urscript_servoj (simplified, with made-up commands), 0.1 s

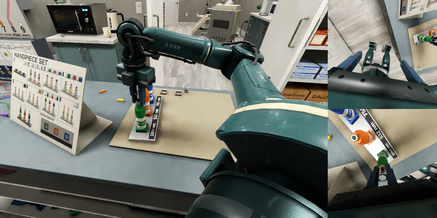R joints 92 63 -78 105 -86 103 -62, 438 -313 163, 1 1 -100, -97 -25 -1, 20. L joints 150 10 -109 80 -32 97 -117, 351 8 401, 0 0 -100, 0 -100 0, 110. Torso joints 374. Base. Head -47 38. Camera 87 -62 455, 54 -58 -62, -73 -68 0
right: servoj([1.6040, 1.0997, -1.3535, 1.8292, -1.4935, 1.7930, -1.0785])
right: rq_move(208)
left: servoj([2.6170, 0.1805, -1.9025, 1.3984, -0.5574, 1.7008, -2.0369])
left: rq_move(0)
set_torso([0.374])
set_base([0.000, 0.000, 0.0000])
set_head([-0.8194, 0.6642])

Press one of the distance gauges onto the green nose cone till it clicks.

right: servoj([1.5977, 1.1000, -1.3590, 1.8261, -1.4958, 1.7892, -1.0822])
right: rq_move(255)
left: servoj([2.6147, 0.1768, -1.9028, 1.3907, -0.5575, 1.7042, -2.0392])
set_base([0.000, 0.000, 0.0003])
